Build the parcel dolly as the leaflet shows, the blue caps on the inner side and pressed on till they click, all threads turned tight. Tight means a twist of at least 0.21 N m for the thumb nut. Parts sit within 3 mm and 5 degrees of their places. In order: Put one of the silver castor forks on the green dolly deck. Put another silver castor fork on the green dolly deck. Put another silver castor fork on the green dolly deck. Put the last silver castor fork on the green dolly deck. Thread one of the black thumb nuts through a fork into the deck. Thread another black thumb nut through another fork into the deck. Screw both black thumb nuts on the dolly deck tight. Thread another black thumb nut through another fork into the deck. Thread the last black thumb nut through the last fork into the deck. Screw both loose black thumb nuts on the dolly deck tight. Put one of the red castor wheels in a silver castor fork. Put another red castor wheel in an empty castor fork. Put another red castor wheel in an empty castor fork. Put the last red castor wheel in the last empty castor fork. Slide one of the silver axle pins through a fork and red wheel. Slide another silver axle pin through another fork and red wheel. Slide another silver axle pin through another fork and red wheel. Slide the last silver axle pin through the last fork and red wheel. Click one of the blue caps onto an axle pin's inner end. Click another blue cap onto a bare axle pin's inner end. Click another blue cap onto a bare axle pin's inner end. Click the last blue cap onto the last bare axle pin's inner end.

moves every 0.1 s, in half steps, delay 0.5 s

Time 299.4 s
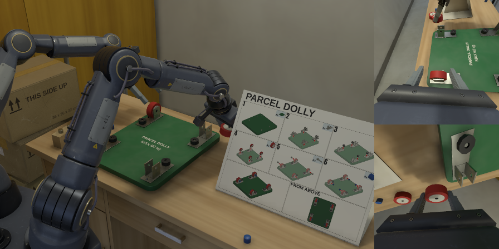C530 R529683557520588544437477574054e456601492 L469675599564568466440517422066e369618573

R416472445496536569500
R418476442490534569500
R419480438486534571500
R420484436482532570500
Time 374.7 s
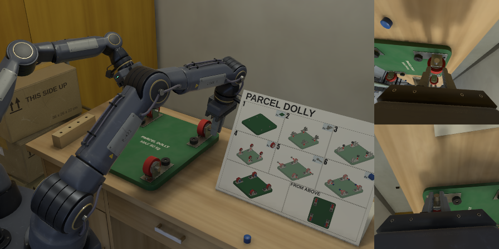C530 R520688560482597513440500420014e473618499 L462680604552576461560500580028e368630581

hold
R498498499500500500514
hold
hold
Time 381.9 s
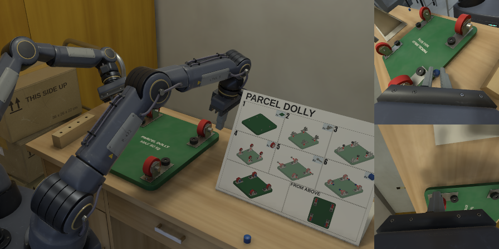C530 R524683557483598512440500420000e474618499 L447687586534566432410544499017e369625578

L562478486548542454500
L564480485548544456500
L564482485548542459500
L562482483550544460500
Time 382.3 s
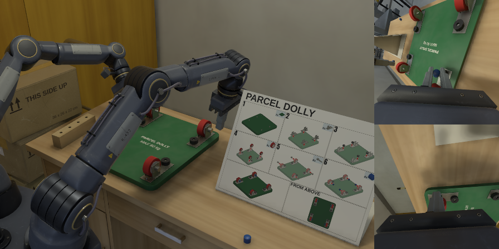C530 R524683557484598512440500420000e474618499 L461683584541571442437568538017e373624576

L562482483552544464500
L562486483553544466500
L563490482552546467500
L562496480552546470500
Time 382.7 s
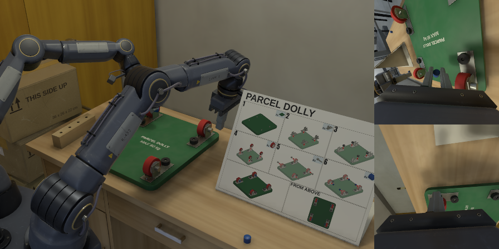C530 R524683557484598512440500420000e474618499 L474679581548574453476562575017e377623573

L560502479555546473500
L556512478556544475500
L549524480550542479500
L537534483539534483500
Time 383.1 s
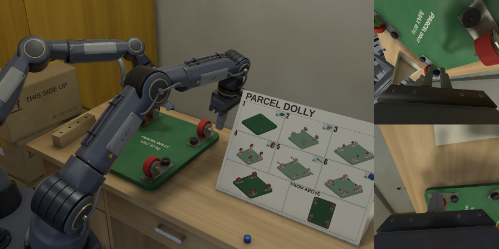C530 R524683557484598512440500420000e474618499 L488676578553577465517531594017e384623570

L526542487531524487500
L513538493518512494500
L505532497507506498500
L500522500501502498500
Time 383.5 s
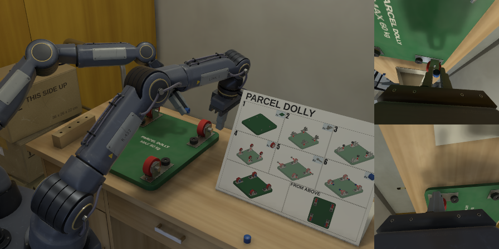C530 R524683557484598512440500420000e474618499 L500679574557579477549490587017e391625566

L496514499
hold
hold
hold
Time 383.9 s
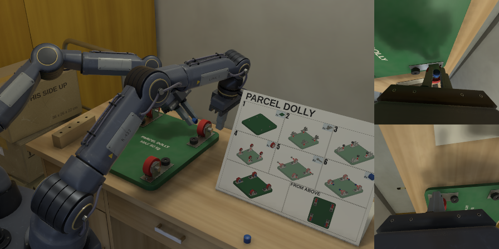C530 R524683557484598512440500420000e474618499 L504687572559578482558475578017e393628566

hold
hold
L497498500
L496498502
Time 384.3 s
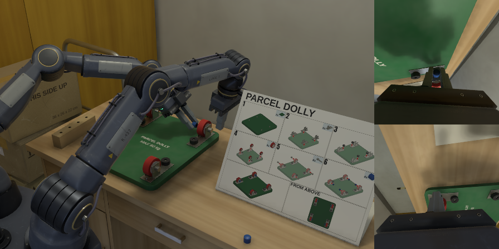C530 R524683557484598512440500420000e474618499 L504689572560578481558474577017e393629567

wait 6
R494504501
R492512504
R489520507 L498498499
R485524509 L500500497
R484520510 L501500496
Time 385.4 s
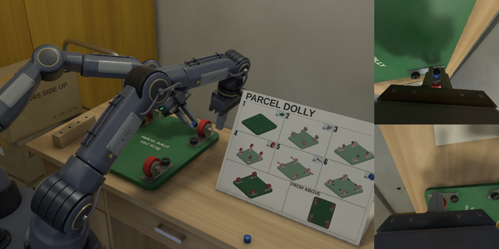C530 R524683557484598512440500420000e474618499 L503689573560578481558474577017e393629567

R483510512 L504498495
R485502509 L508498493
R487498507 L510498490
L510498490
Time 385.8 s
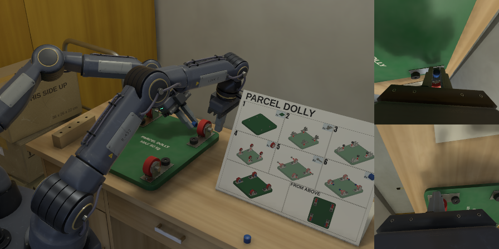C530 R522687558484598512440500420000e473618499 L504689572560578481558474577017e393629567

R493498502502498501500 L506498492
R493498502
L498498499
hold
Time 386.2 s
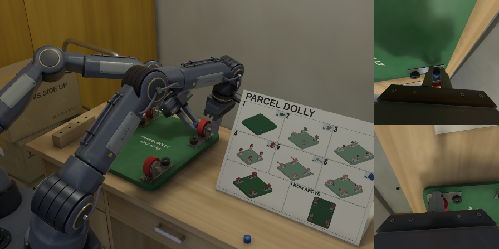C530 R520688560484598512440500420000e472618500 L505689571559578481558475578017e395629566

hold
R492498504 L500498497
R489498507 L503498497
R485498509 L506498492
R480496512 L512498489
R479496514 L513498484
